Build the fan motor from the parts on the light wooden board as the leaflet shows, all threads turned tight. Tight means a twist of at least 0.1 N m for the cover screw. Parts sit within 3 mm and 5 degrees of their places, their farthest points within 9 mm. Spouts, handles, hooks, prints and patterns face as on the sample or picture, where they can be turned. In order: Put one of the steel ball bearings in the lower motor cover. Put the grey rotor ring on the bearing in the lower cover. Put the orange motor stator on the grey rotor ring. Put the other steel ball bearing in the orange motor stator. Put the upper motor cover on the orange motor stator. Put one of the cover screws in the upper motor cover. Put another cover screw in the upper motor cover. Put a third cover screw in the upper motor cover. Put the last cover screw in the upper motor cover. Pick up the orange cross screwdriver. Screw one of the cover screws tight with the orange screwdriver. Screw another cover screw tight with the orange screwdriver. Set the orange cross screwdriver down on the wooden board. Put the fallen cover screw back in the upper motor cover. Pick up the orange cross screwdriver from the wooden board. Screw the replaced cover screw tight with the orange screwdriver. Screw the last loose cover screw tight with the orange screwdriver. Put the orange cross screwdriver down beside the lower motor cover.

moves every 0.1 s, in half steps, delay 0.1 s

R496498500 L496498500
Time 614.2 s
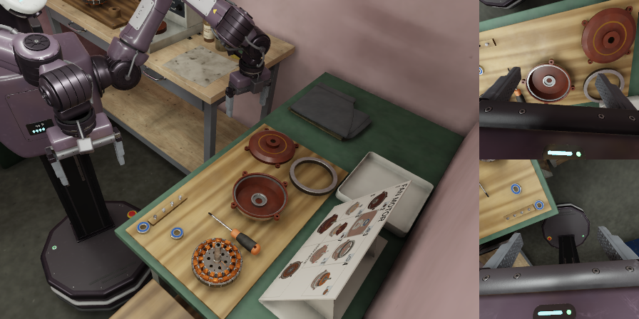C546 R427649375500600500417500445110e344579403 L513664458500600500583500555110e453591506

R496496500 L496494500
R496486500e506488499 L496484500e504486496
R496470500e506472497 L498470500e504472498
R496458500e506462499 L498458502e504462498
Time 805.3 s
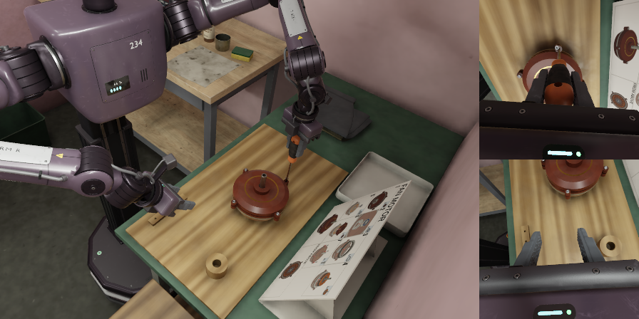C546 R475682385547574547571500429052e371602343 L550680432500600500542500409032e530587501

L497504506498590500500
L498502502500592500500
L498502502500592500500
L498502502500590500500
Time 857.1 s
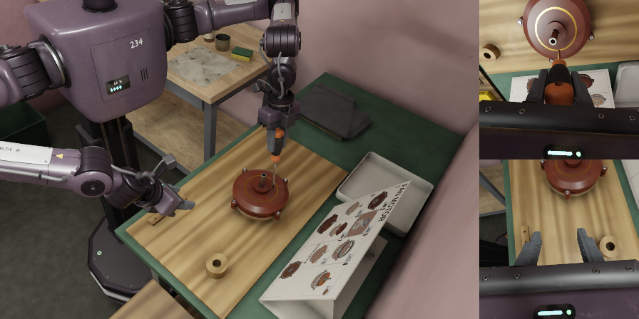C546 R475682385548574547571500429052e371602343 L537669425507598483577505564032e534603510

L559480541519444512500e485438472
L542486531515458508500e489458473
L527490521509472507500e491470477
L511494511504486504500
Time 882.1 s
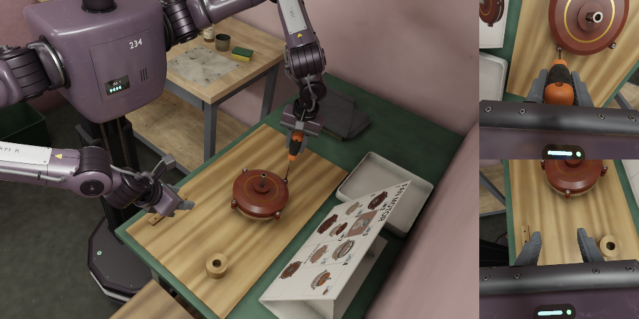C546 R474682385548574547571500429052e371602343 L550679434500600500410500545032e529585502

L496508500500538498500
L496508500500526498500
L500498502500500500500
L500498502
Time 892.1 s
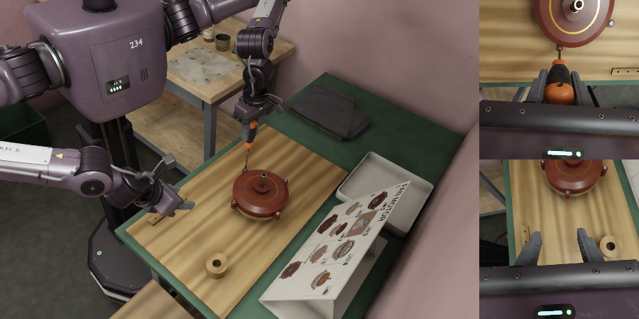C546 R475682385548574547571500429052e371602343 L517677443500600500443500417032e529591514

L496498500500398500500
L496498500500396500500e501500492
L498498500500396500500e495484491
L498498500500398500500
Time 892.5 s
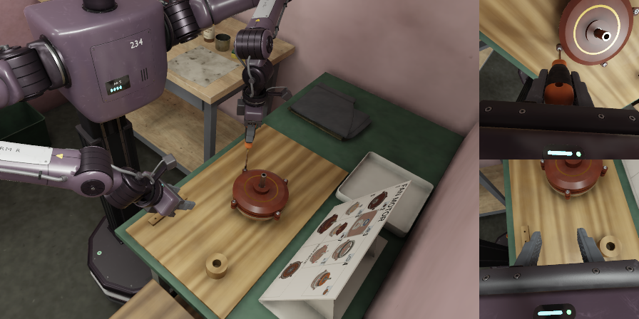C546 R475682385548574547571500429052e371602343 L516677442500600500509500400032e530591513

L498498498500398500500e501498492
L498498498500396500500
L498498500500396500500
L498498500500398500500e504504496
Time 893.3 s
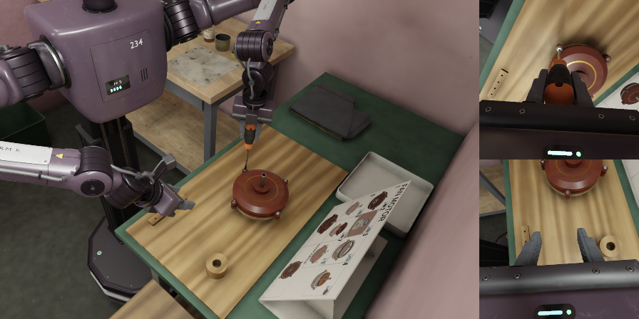C546 R474682385548574547571500429052e371602343 L517678442500600500599500485032e530592512

L498508502500584500500e500494500
L499508506498600500500e494490501
L499508506498604500500
L498506504500606500500
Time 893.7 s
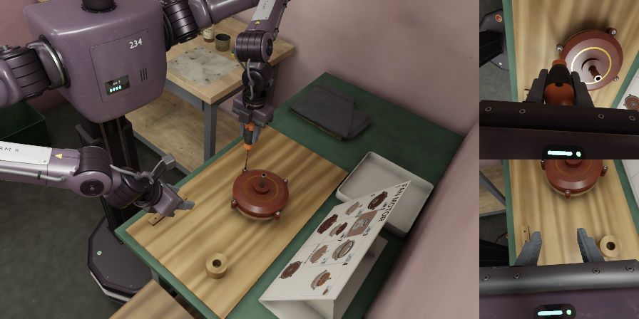C546 R474682385548574547571500429052e371602343 L516678442500600500574500433032e530591512

L498506504500606500500
L498506504500604500500e498492496
L496506504500604498500
L496506504500606498500
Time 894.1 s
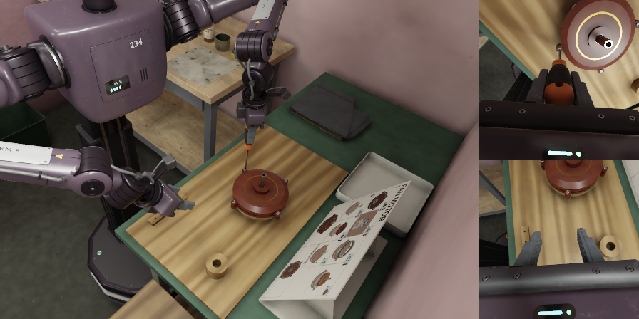C546 R474682385548574547571500429052e371602343 L516678442500600500494500400032e529589512

L500506504500606500500
L500506504500606500500e498494498
L500506504500606500500
L500506502500606500500
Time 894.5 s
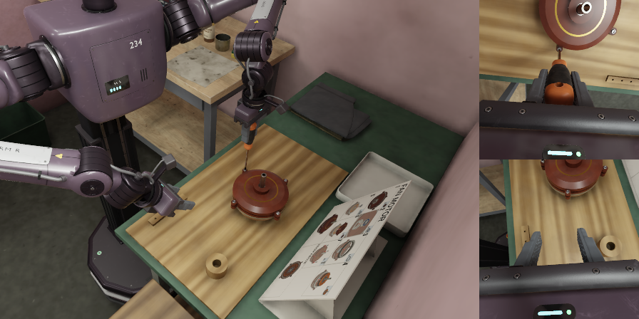C546 R474682385548574547571500429052e371602343 L516678443500600500424500435032e528588512

L502506502500604500500
L502506504498604500500
L502506504498606500500
L502506504498606500500e498494496
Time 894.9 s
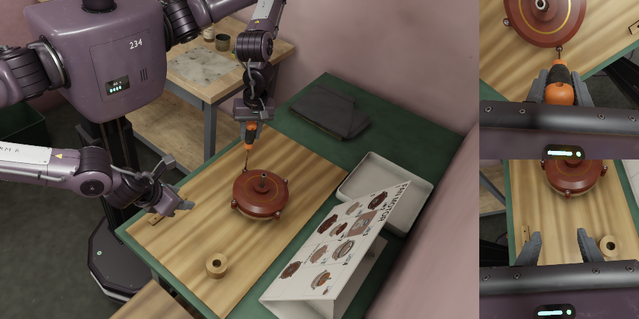C546 R474682385548574547571500429052e371602343 L517678443500600500400500508032e528588513

L498506500500604498500
L498506500500604498500
L502506500500606500500e497492494
L500506500500606500500
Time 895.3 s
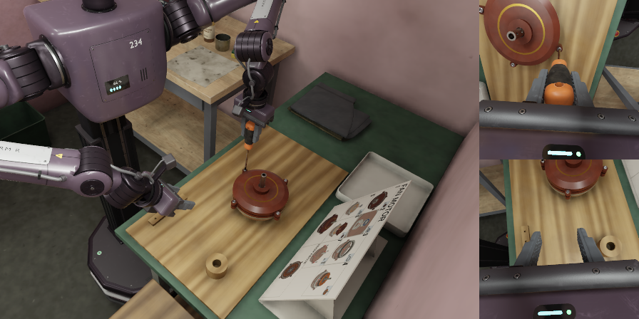C546 R474682385548574547571500429052e371602343 L517678442500600500435500576032e528586512

L500506502498606500500
L500506502498606500500e495488495
L500506498500598500500
L496506500500562498500
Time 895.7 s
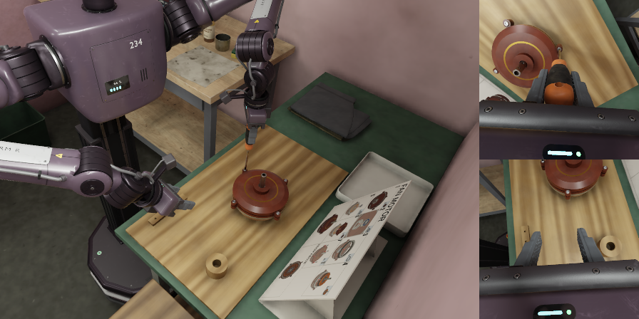C546 R474682385548574547571500429052e371602343 L517678442500600500507500600032e527583511

hold
hold
hold
L500496502
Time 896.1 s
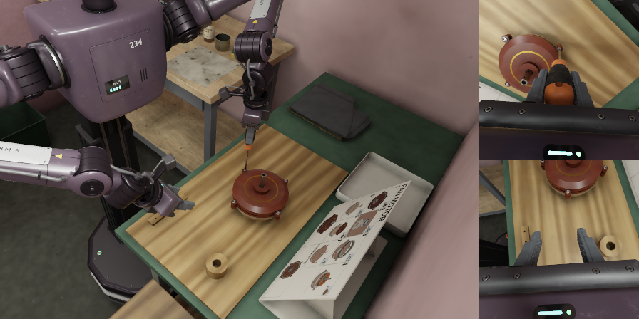C546 R474682385548574547571500429052e371602343 L517678442500600500516500599032e526583511

L498490502500494500500
L498488502500458500500
L498494502500418500500
L498498504500400500500e504508502
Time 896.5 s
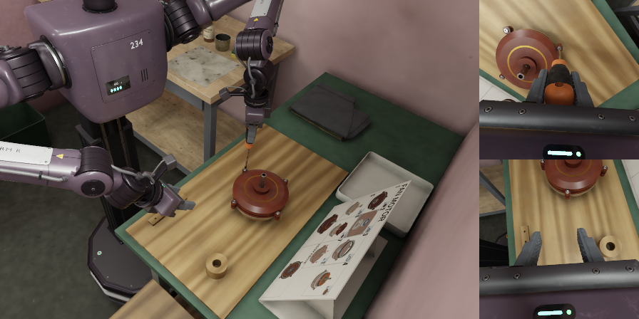C546 R475682385548574547571500429052e371602343 L517677442500600500483500599032e527584512

L498498504500398500500
L498498502500398500500
L498498502500398500500e504506500
L498498504500398500500
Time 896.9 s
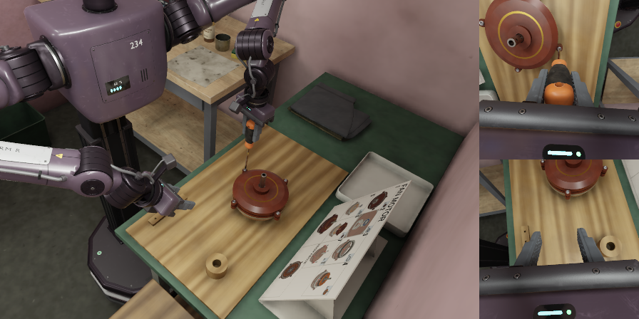C546 R475682385548574547571500429052e370602343 L517677442500600500418500558032e527586513

L494500503500398498500
L492500501500396498500e506506497
L496498502500396500500e502502498
L496498502500398500500
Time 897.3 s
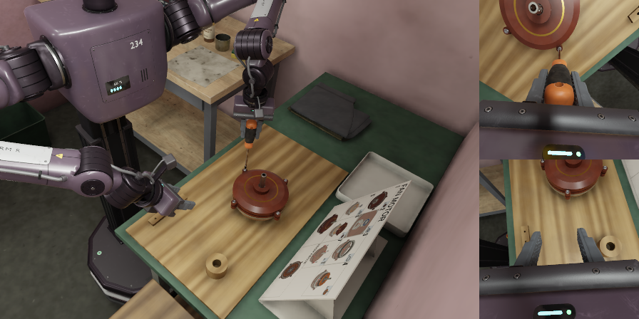C546 R475682385548574547571500429052e370602343 L517677443500600500402500482032e528587513

L496498500500398500500
L498498500500396500500e504504496
L498498500500396500500
L498498500500398500500
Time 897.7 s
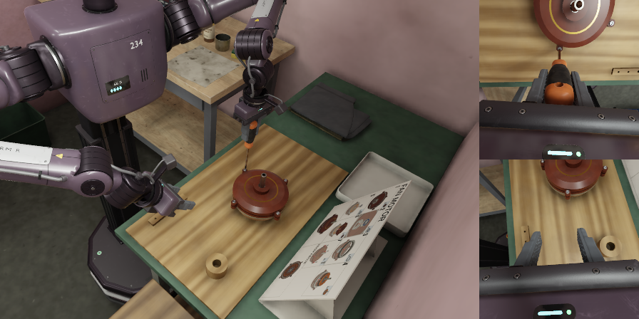C546 R475682385548574547571500429052e370602343 L517677443500600500443500418032e529589513

L498500500500398500500e504504496
L498500500500398500500
L494498499500396498500
L496498500500396500500e501500494
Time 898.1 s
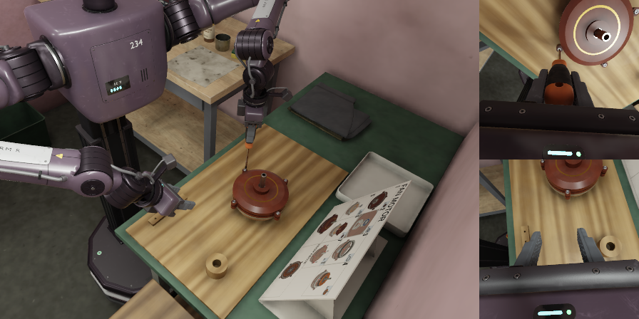C546 R475682385548574547571500429052e371602343 L516677442500600500519500402032e530591513

L498498500500398500500
L500498498500398500500
L498498500500396500500e501500494
L498498502500396500500e496486496
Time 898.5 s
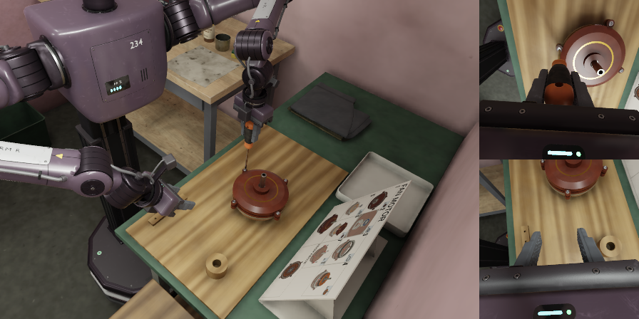C546 R475682385548574547571500429052e371602343 L517677442500600500583500444032e530591512

L498500502500404500500
L498508500500442500500
L498516500500486500500
L498512500500540500500e501494494
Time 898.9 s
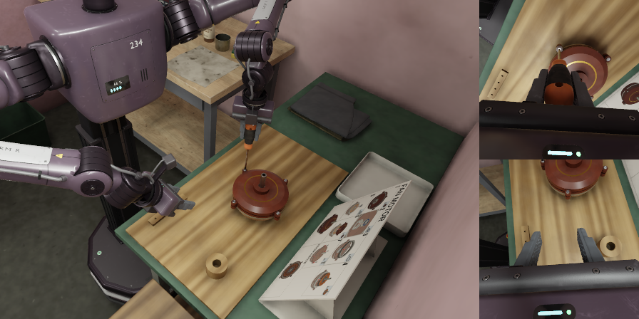C546 R474682385548574547571500429052e370602343 L517678442500600500599500486032e530591512

L498508502500584500500e500492498
L498508502500602500500e500496496
L498508504500604500500e498494496
L499508506498606500500e496496498
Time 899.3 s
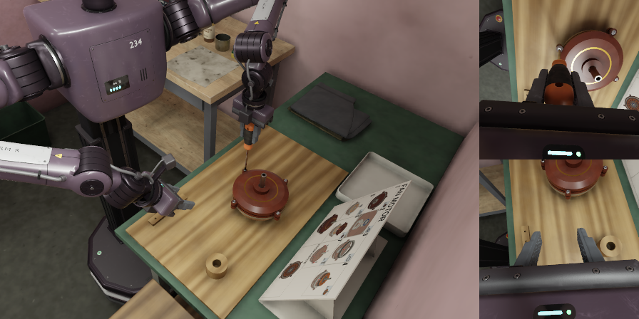C546 R474682385548574547571500429052e371602343 L516679442500600500567500426032e529589511

L499508506498606500500e498498500
L498508504500606500500e504506498
L500508504500606500500e504508498
L500508504500606500500
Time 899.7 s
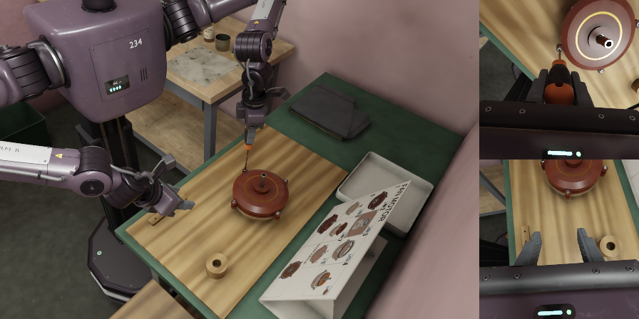C546 R474682385548574547571500429052e371602343 L516679442500600500503500400032e529588512

L501506506498604500500e496494500
L499506506498604498500
L498506502500606498500
L502506502500606500500
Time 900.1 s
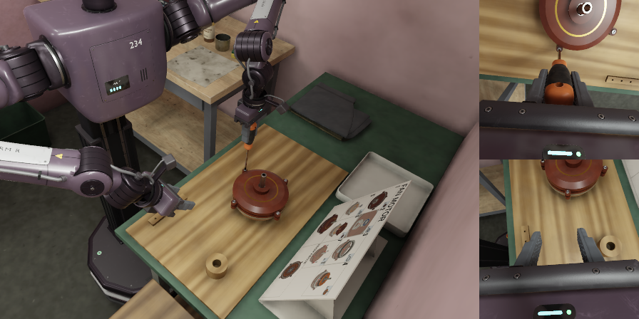C546 R474682385548574547571500429052e371602343 L516679443500600500432500427032e528587513

L500506502500606500500e498492498
L502506504498606500500
L502506504498606500500
L498506502500604498500e497490492
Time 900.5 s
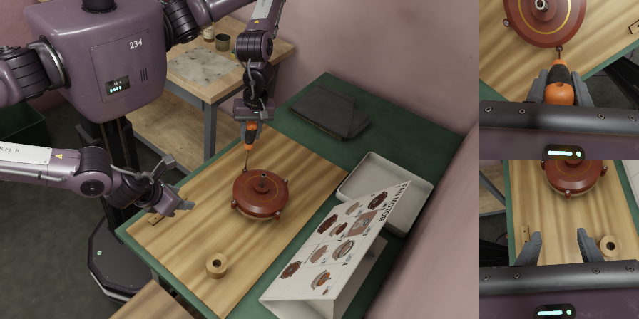C546 R474682385548574547571500429052e371602343 L517679443499600500400499508032e528586513

L498506500500604498500
L502506500500606500500
L500506500500606500500
L500506502498606500500e504508498
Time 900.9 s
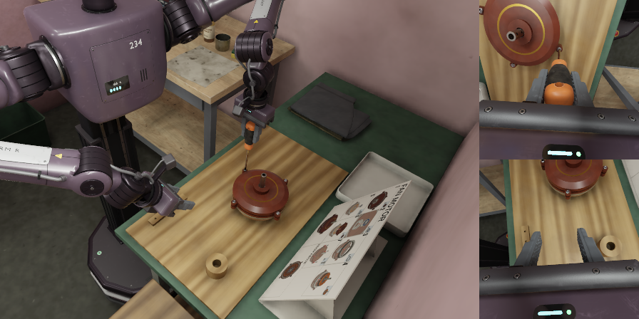C546 R474682385548574547571500429052e371602343 L517679442500600500435500576032e527584511

L500506502498606500500e508516499
L500506500500604500500
L500506500500598500500
L500506500500562500500
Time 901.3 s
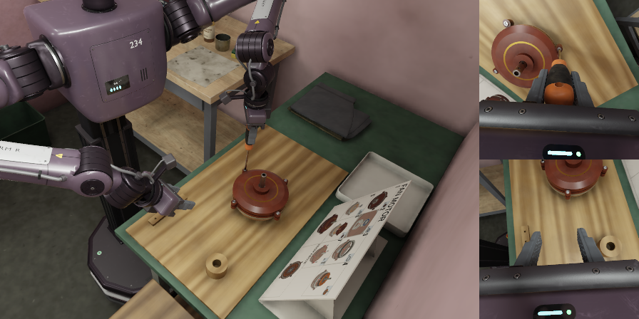C546 R474682385548574547571500429052e371602343 L517679442500600500498500600032e528585512

hold
L498506502
L496506504498502498500
hold
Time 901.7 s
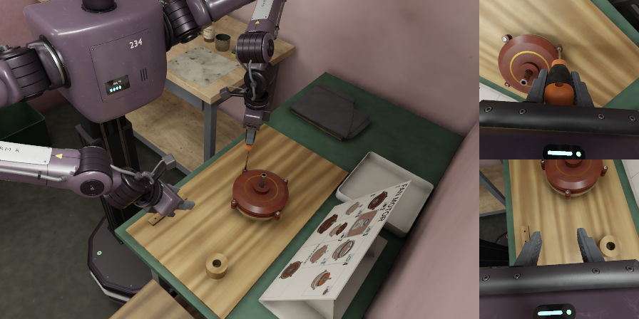C546 R474682385548574547571500429052e371602343 L517679442500600500516500599032e527585511

hold
L500498502
L498490502500494500500
L498488502500456500500
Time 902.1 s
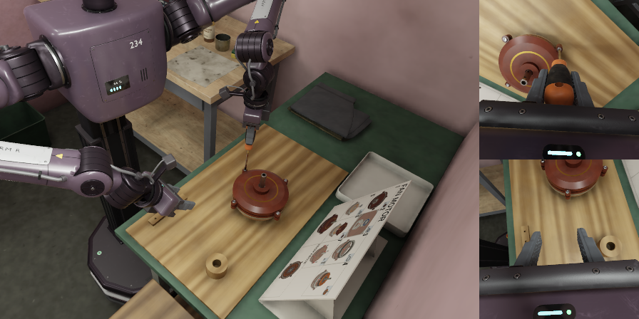C546 R475682385547574547571500429052e371602343 L517678442500600500514500599032e527585512

L498492504500418500500e500500500
L498496504500400500500e502502498
L498498502500396500500
L498500502500398500500
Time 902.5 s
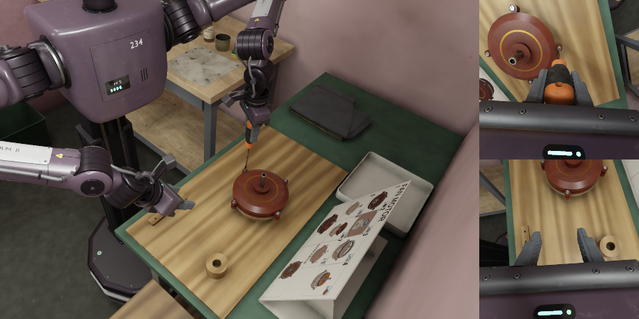C546 R474682385548574547571500429052e371602343 L517677442500600500446500584032e528586513

L498500502500398500500e504508500
L498498502500396500500
L496498504500396500500e502504498
L492498503500398498500
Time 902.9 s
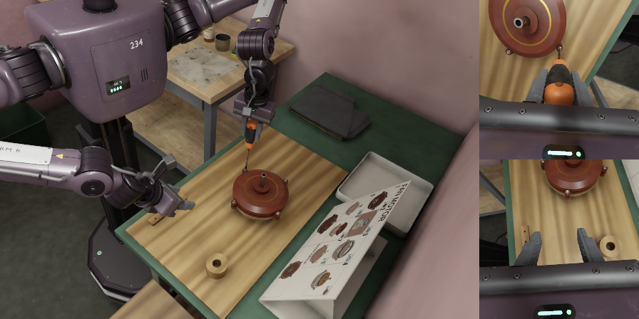C546 R475682385547574547571500429052e371602343 L517677443500600500402500521032e528588513

L492498501500398498500
L496500500500396500500e504506498
L496500500500396500500
L496498500500396500500
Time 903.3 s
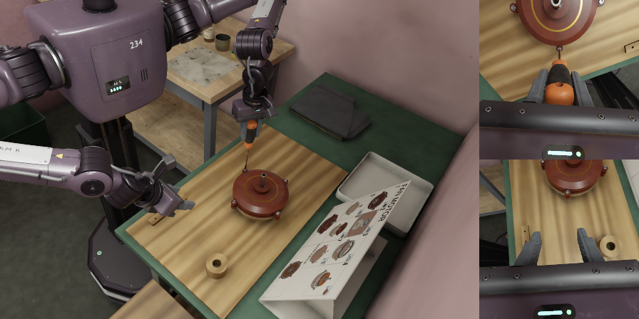C546 R475682385548574547571500429052e370602343 L517677443500600500416500445032e529590513

L496498500500396500500e504502498
L498498500500396500500
L498500500500404500500
L498508500500440500500
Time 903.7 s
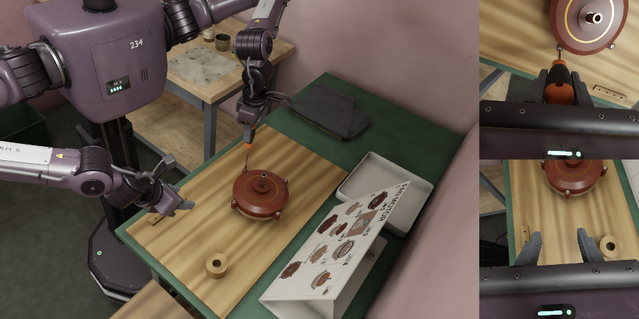C546 R475682385548574547571500429052e370602343 L516678442500600500479500402032e530591513

L498514502500488500500
L498512502500542500500e502498496
L498508502500584500500e500492498
L500508504500602500500e500496498
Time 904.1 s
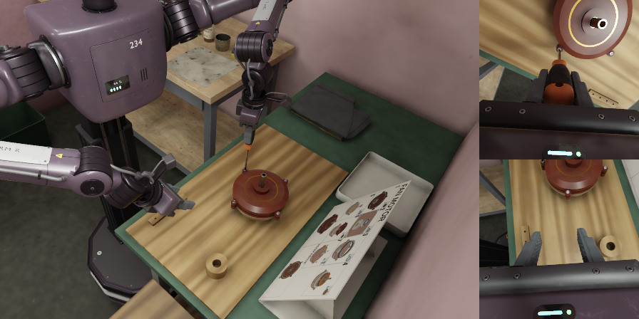C546 R474682385548574547571500429052e371602343 L516679442500600500456500410032e530591512

L500508504500604500500e500498500
L500508504500604500500e498494500
L500506504500606500500e498494498
L500506502500606500500
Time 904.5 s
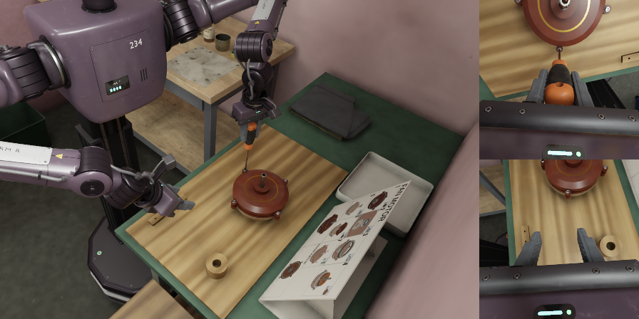C546 R474682385548574547571500429052e371602343 L517679443500600500405500468032e529589513

L500506502500606500500e500494496
L500506502500606500500
L500506502500606500500e500494496
L500506502500606500500
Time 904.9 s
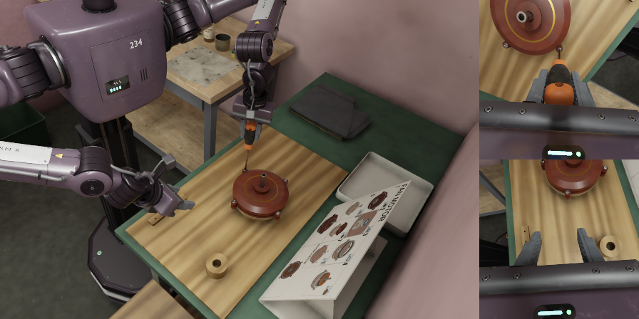C546 R474682385548574547571500429052e371602343 L517679443500600500411500545032e529588512

L500506502500606500500e497490494
L500506502500606500500
L500506500500606500500
L500506500500606500500e497490492
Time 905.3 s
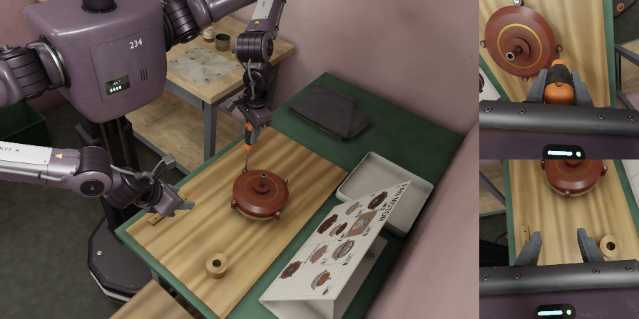C546 R474682385548574547571500429052e371602343 L517679442500600500460500592032e528587512

L500506500500598500500
L496506502500562498500
L496506502
hold
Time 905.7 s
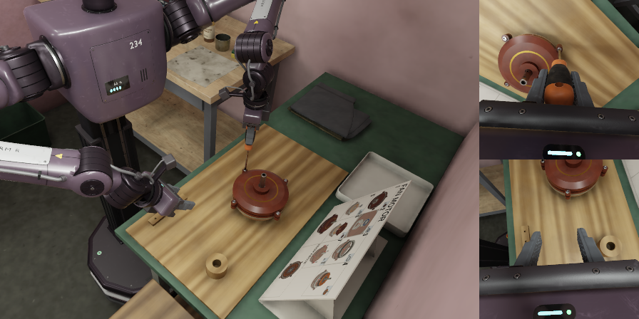C546 R474682385548574547571500429052e371602343 L517679442501600500516500599032e527585511

hold
L500498502
L500490502500494500500
L498488502500458500500
L499492506498418500500e500504502
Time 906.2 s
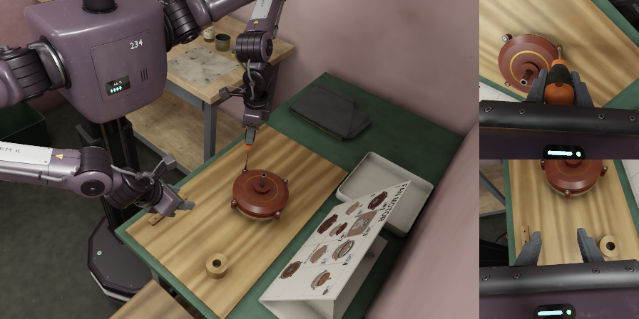C546 R475682385547574547571500429052e370602343 L517678442500600500509500600032e527585512

L497498506498400500500e502504502
L498498502500398500500
L498498502500398500500
L498500502500396500500
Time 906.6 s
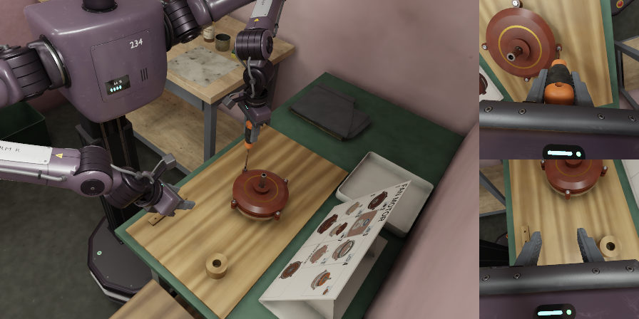C546 R474682385548574547571500429052e371602343 L517677443500600500439500579032e528587513

L496498500500396500500e504506498
L496498502500396500500
L496498502500398500500e502504500
L496498502500398500500
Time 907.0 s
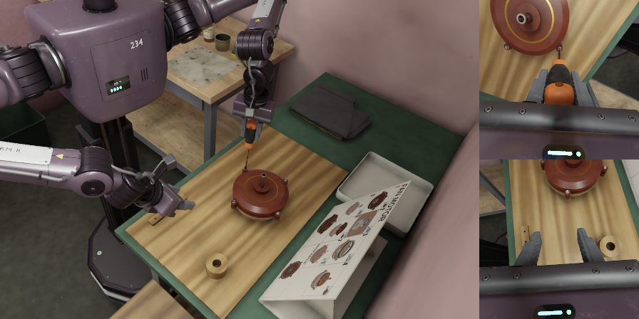C546 R475682385547574547571500429052e371602343 L517677443500600500402500521032e528588513

L498498502500396500500
L498500500500396500500e504504496
L496500500500396500500
L492498501500396498500
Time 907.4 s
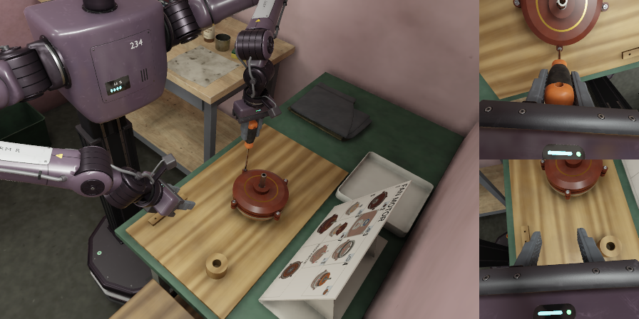C546 R475682385548574547571500429052e370602343 L517678443500600500416500445032e529590513

L496498502500396500500e501502494
L496500500500404500500
L498508500500442500500
L498516500500486500500
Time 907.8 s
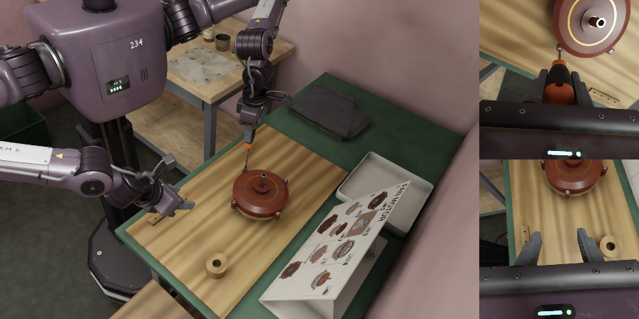C546 R475682385548574547571500429052e371602343 L516678443500600500479500402032e529591513

L498510500500530500500
L498508502500566500500
L498508504500580500500e498494496
L498508504500582500500
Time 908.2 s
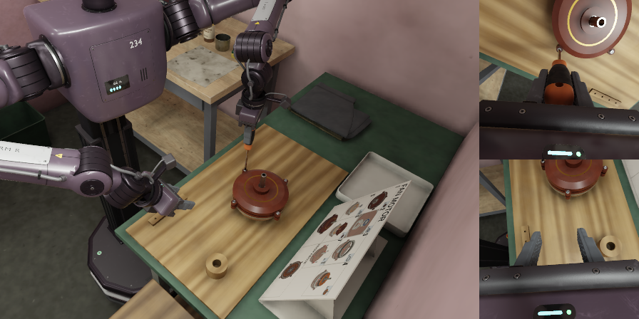C546 R474682385548574547571500429052e371602343 L516679442500600500456500410032e530590512

L498508504500582500500
L502508504500578502500
L502508502500550502500
hold
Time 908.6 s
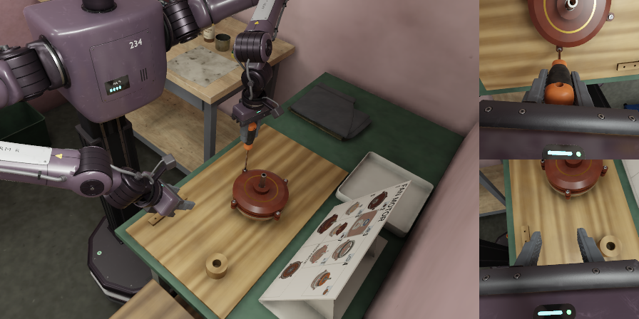C546 R474682385548574547571500429052e371602343 L517679442500600500415500447032e529590512

hold
L497508506498508498500
L497508506498528498500
L500508502500550500500
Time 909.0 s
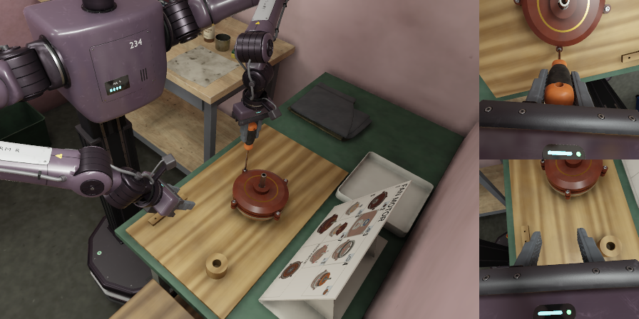C546 R474682385548574547571500429052e371602343 L517679443500600500413500451032e529590513

L500506504500560500500
L500506502500562500500
L500508502500562500500
L500508502500562500500
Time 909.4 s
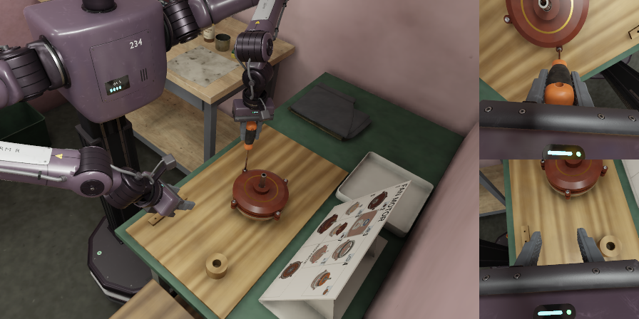C546 R474682385548574547571500429052e371602343 L517679443500600500401500488032e529590513

L500506502500562500500
L500506502500560500500
L500498502500480500500
hold
